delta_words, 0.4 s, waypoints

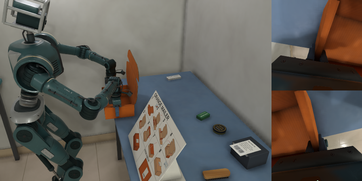R -130 839 1286, 1 100 -2, 19 -2 -98, 13. L -178 834 1545, 1 100 2, 18 2 -98, 13. Base. Camera 1649, -1 47 88, 100 2 0

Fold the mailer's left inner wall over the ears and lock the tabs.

R left 1 down 4 near 1 ccw 1 close 4 L down 19 away 1 tipaway 1 tipleft 1 close 4 B500500500
